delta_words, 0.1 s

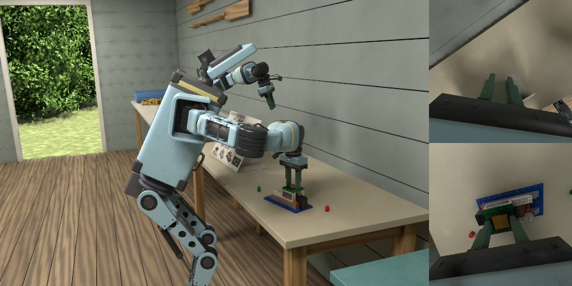R 296 522 1429, 1 100 0, -54 0 84, 40. L 301 289 2011, 31 95 1, -44 15 -88, 24. Base. Camera 615, -1 23 97, 100 4 0

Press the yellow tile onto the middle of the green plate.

R up 3 open 1 L right 0 B500500500
